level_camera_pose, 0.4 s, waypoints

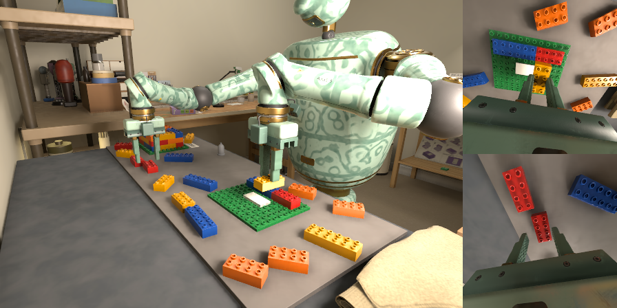R -258 270 817, 1 100 -1, 86 0 51, 48. L 86 229 580, 0 100 1, 53 0 -85, 24. Base. Camera 323, 0 30 95, 100 0 0
R435568454501600499586500551048 L522557395500600501553500415024 B500500500

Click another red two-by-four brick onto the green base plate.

L524562387500600500558500419000
